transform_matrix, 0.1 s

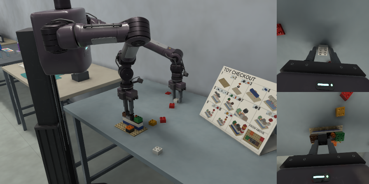R 305 10 95, 0 -1 -100, 67 -74 0, 30. L 601 281 20, 0 0 -100, 57 -82 0, 44. Base. Camera 376 -1151 658, -1 93 -37, 100 -1 -7
right matrix: 0.744 0.668 -0.004 0.305 0.668 -0.744 -0.006 0.010 -0.006 0.002 -1.000 0.095; gripper: 0.030
left matrix: 0.822 0.570 -0.005 0.601 0.570 -0.822 -0.003 0.281 -0.006 0.000 -1.000 0.020; gripper: 0.044
base: 0.000 0.000 0.000

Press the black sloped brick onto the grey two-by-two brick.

right matrix: 0.744 0.668 -0.003 0.305 0.668 -0.744 -0.006 0.011 -0.006 0.002 -1.000 0.092; gripper: 0.000
left matrix: 0.822 0.570 -0.004 0.601 0.570 -0.822 -0.003 0.281 -0.005 0.000 -1.000 0.019
